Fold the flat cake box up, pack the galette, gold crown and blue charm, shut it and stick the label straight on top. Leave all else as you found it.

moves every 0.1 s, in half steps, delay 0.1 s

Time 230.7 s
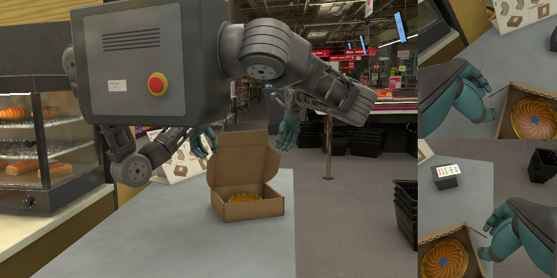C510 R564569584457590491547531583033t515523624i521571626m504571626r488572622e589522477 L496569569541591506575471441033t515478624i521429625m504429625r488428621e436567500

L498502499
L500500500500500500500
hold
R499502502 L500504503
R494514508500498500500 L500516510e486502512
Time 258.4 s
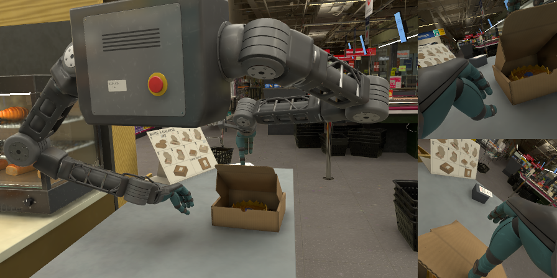C510 R525573555502599517511483598096t515487623i521606624m504606626r488606622e595519468 L475613534551583523469543415021t515471624i521435625m504435625r488435622e359546505

L497516488513526522500
L498518486511528523500
Rt500500499 L497518488511528523500
L498518489512528521500
L498518486512528521500
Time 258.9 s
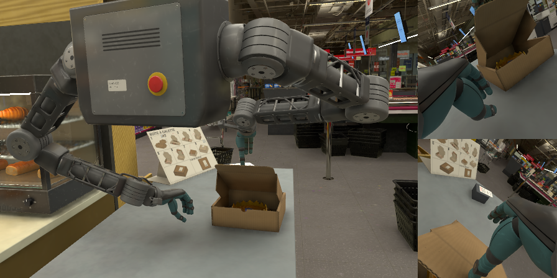C510 R525573555502599517511483598096t515487623i521606624m504606626r488606622e595519468 L474617532540589522443543430021t515471624i521435625m504435625r488435622e359544510

Rt500500501 L497516488512526521500
Rt500502502 L498510493508516513500
hold
Rt499500500
hold
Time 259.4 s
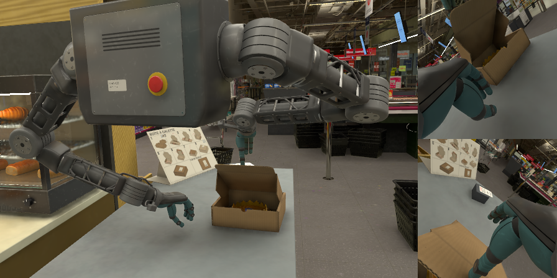C510 R525573555502599517511483598096t516489624i521606624m504606626r488606622e595519468 L473621529531592524426539445021t515471624i521435625m504435625r488435622e359543513

Rt500498499
hold
hold
Rt500498500
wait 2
Lt512495500i501489502m500496501
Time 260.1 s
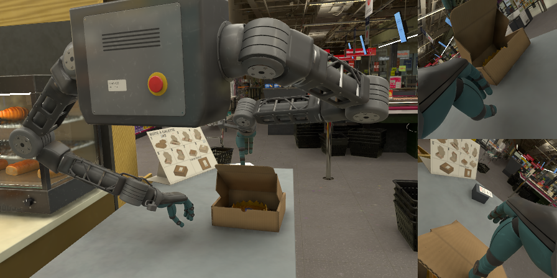C510 R525573555502599517511483598096t515488623i521606624m504606626r488606622e595519468 L473621529531592523426539445021t515471624i521435625m504435625r488435622e359543513

Lt537479493i502465499m499477505r499488502
Lt549460478i504441488m499446500r497462501
Rt500498499 Lt540446463i504439476m500431487r496435487
Lt508443455i503457475m501436473r496439479
Li502477481
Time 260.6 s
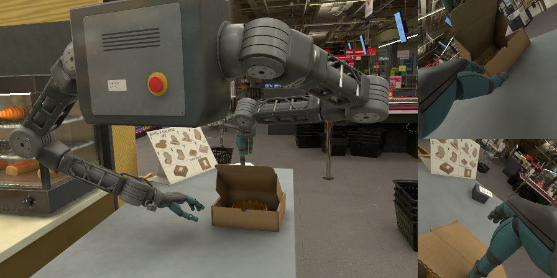C510 R525573555502599517511483598096t515488623i521606624m504606626r488606622e595519468 L473621529531592523426539445039t570427599i525372612m503374623r484385619e359543513

Rt500499499 Lt489480484r499485489
Lt494492493i501496495m500494494r500492492
Rt500501500 Lt496497498r500494494
Rt501503501 Lt497499500
Rt501504501 Lt498500501
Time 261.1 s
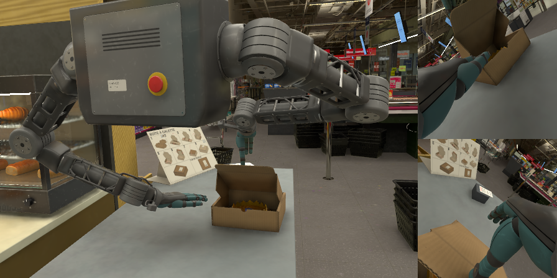C510 R525573555502599517511483598096t515488622i521606624m504606626r488606622e595519468 L473621529531592523426539445029t557396573i527357597m504346602r483356598e359543513

Rt500501501 Lr500499498
Rt500498500
Lr500498498
Rt500497499 L506504505r500499498
Rt500497499 L528518523
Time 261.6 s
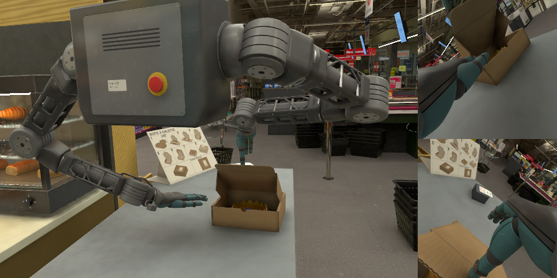C510 R525573555502599517511483598096t515490623i521606624m504606626r488606622e595519468 L473621529531592523426539445030t556396574i527357597m504346602r483355598e359543513

Rt500496499 L550530540
L555528543
Rt500497499 L547520537e543528519
L537512530
L531510525
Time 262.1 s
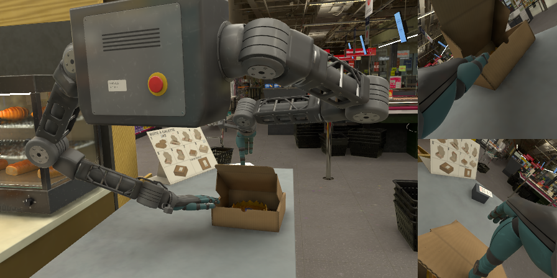C510 R525573555502599517511483598096t515488623i521606624m504606626r488606622e595519468 L485627539531592524426539445030t556396574i527357597m504346602r483355597e369551516

Rt500499499 L519514514
L510518507
Rt500501500 L502522501r500501501
R500504497t501502500 L500522497r500502502
R500514487500504500500t501503501 L500518497m500502502r501502503
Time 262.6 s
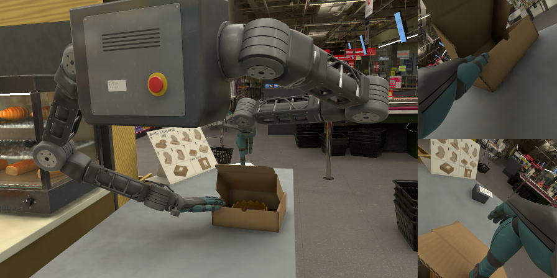C510 R525574555502599517511483598096t515488622i521606624m504606626r488606622e595520468 L489630542533591525427541445031t556396574i527357597m504344598r481351592e374555516

R498524476500510500500t501504501
R497528473500510500500t501503501 Lm500505505
R497528478500506500500 Lr502505507
R496530482t502500500e498510493 Lm500504505r503506508
R496530485e498508496 Lm500506507r503508510
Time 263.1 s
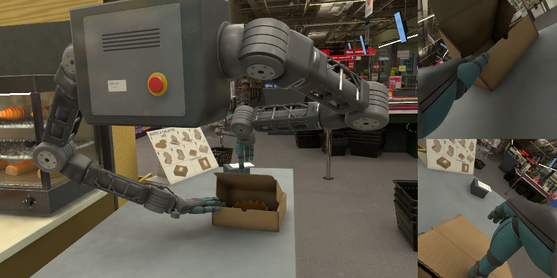C510 R525580549503599517517483597096t515492623i521606624m504606626r488606622e594524466 L489631542533591525427542445030t556396574i527357597m505345599r481350591e374555515

R497530488 Lr503509511
R497534490 Lm499504505r504510511
R499536494 Lm499503504r504510512
R500536497 Lr505510511
R500536503t502499500 Lm498503503r505510511
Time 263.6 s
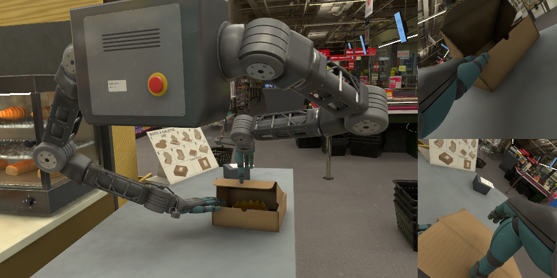C510 R524587548503599516517483597096t515492623i521606624m504606626r488606622e593526465 L489630542533591526428542446029t556396574i527357597m506347602r480352594e374555515

R502534504 Lr505510511
R503524502t503500500 Lm497502503r506511512
Lm496502503
R501510498 Lm496502502r506512513
Lm496502502r507512512
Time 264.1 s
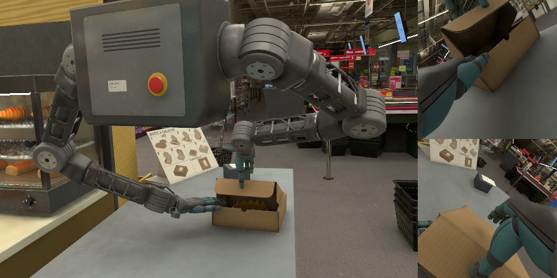C510 R524591549503599516517484597096t515492623i521606624m504606626r488606622e592528465 L489630542534590526428543446029t556396574i527357597m506348603r481354596e374555515

hold
Lm495500501
Lr508512512
Lr508513513
Lm494502502
Lm494502502r508513513
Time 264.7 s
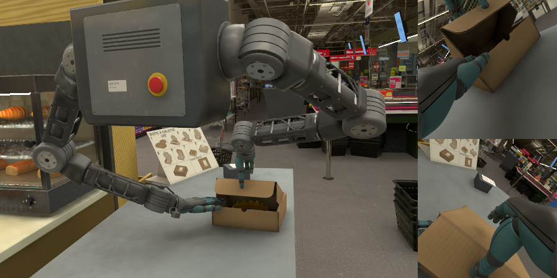C510 R524591549503599516517484597096t515492623i521606624m504606626r488606622e592528465 L490630542534590527428543446030t556396574i527357597m505346602r481355597e374555515

Lr509513512
Rt503500501 Lm494503502r509513512
Lm494502501
Lm494503502r510512512
Rt503500500 Lm494501500r510512511
Lm493503502
Rt503500500 Lm493501500
Lm493503501r511512511
Lm493501499r511511510
Lm493502500
Lm492500498
Lm492500498r511511510
Lm492499495
